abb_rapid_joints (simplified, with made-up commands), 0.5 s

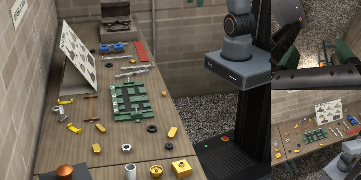R joints 96 14 101 0 66 -96, 15 -428 306, 0 0 -100, 0 -100 0, 88. Torso joints 541. Base. Camera 1215 1232 874, -37 -79 -49, -89 45 -4
MoveAbsJ [95.9,13.7,100.8,-0.1,65.6,-95.6], v10, fine, tool0;
g_MoveTo 88.1;
Set_torso [540.6];
Set_base [0.0,0.0,0.0];

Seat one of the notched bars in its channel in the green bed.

MoveAbsJ [81.6,16.9,109.2,-0.2,54.0,-76.2], v300, fine, tool0;
g_MoveTo 54.0;
